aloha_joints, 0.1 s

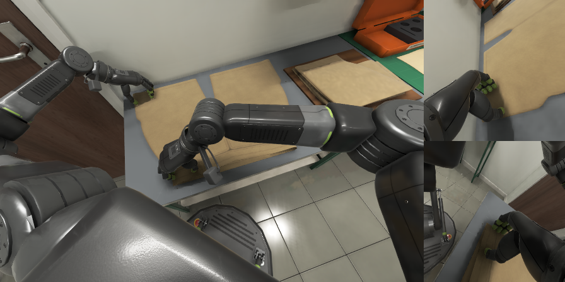R joints 93 -10 -93 100 98 -55 -27, 209 215 16, 0 0 -100, -67 74 0, 50, tips 15 15 124, 21 79 125, 4 79 125, -12 80 122, -27 82 109. L joints -47 76 57 94 108 -61 -45, 398 538 16, 0 0 -100, -86 51 -1, 50, tips 15 -14 124, 21 -80 125, 4 -79 125, -12 -80 122, -28 -82 110. Torso joints 170. Base. Head 29 52. Camera 145 40 452, 39 29 -87, 47 -88 -8
[-0.824, 1.335, 0.999, 1.647, 1.881, -1.062, -0.780, 0.53, 0.015, -0.014, 0.124, 0.021, -0.080, 0.125, 0.004, -0.079, 0.125, -0.012, -0.080, 0.122, -0.028, -0.082, 0.110, 1.628, -0.178, -1.630, 1.749, 1.715, -0.959, -0.463, 0.52, 0.015, 0.015, 0.124, 0.021, 0.079, 0.125, 0.004, 0.079, 0.125, -0.012, 0.080, 0.122, -0.027, 0.082, 0.109, 0.170, 0.000, 0.000, 0.000, 0.498, 0.902]

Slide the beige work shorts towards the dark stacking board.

[-0.824, 1.336, 0.987, 1.641, 1.885, -1.053, -0.788, 0.52, 0.015, -0.014, 0.124, 0.021, -0.079, 0.125, 0.004, -0.079, 0.125, -0.013, -0.080, 0.122, -0.028, -0.082, 0.110, 1.624, -0.179, -1.636, 1.745, 1.711, -0.957, -0.466, 0.51, 0.015, 0.015, 0.124, 0.020, 0.078, 0.125, 0.004, 0.079, 0.125, -0.012, 0.081, 0.122, -0.027, 0.082, 0.109, 0.170, 0.000, 0.000, 0.000, 0.498, 0.902]
